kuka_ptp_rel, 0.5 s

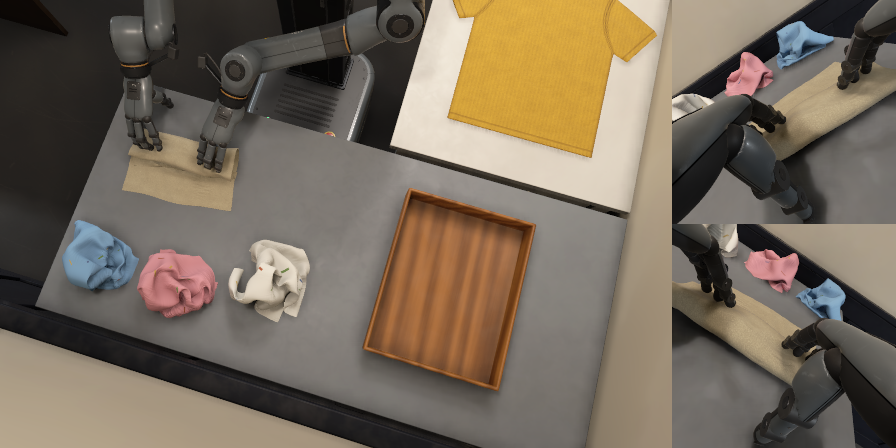R joints -18 21 -23 103 6 -34 23, 451 -204 28, 10 17 -98, 99 8 12, 96, tips 16 -12 122, 29 105 124, 6 107 125, -18 107 121. L joints 17 19 -73 84 -25 -54 92, 454 -62 31, 12 -17 -98, -99 6 -13, 96, tips 17 13 122, 29 -106 123, 6 -107 125, -18 -107 121. Torso joints 820. Base. Camera 783 347 1165, -19 -6 -98, -30 95 0

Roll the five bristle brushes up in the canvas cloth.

; hold
